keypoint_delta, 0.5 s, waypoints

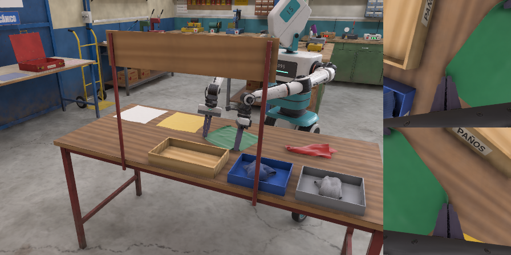R 74 703 1558, -18 97 -16, -98 -17 5, 2. L 229 702 1390, -18 97 -17, 2 17 98, 2. Base. Camera 1523, 0 39 92, 100 0 0

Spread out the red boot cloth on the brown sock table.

R492499501526504498471494502 L500498490501506528500496473 B500500500
